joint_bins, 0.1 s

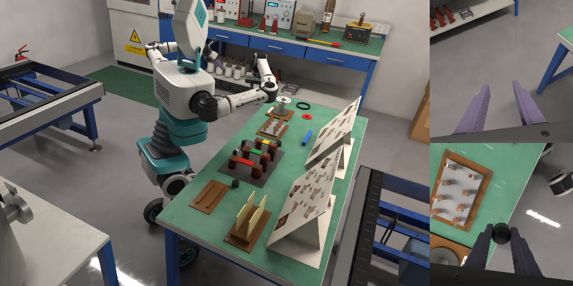R joints 95 6 -80 72 -88 101 -162, 497 6 125, 0 1 -100, -74 67 0, 32. L joints 104 85 -96 104 -110 60 34, 557 500 155, 68 12 -72, 18 -98 0, 44. Torso joints 267. Base. Camera -570 -1297 938, 44 70 -56, 87 -50 6

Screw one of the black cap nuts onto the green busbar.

128 128 128 128 128 128 128 1 128 128 128 128 128 128 128 87 128 123 128 121
